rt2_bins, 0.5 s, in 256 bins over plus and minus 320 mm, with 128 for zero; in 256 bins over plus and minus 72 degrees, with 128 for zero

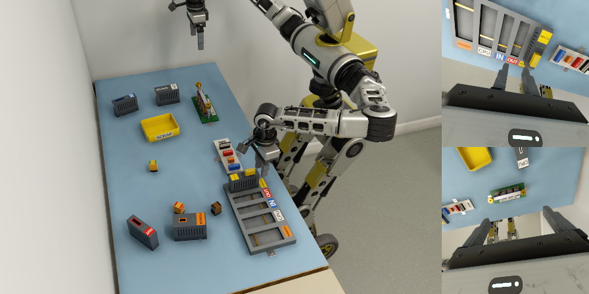R 432 -299 1160, 0 0 -100, -11 -99 0, 110. L 439 284 998, 0 0 -100, -1 -100 0, 29. Base. Camera 890 1021 1883, -29 -68 -68, -92 39 0

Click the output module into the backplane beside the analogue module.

0 128 128 128 128 128 128 0 128 128 128 128 128 129 188 141 130 152
